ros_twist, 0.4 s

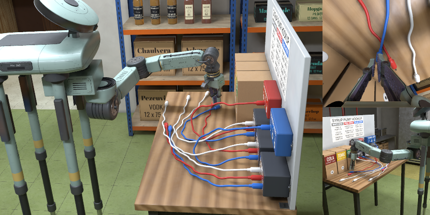R 728 301 50, 14 14 -98, -71 71 0, 5. Base. Camera 581 -1541 889, -6 90 -42, 100 5 -5

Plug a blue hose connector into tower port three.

twist: {linear: {x: -0.135, y: -0.076, z: 0.006}, angular: {x: -0.23, y: 0.23, z: -0.26}}
gripper: {position: 0.019}
cmd_vel: {linear: {x: 0.000, y: 0.000}, angular: {z: 0.000}}
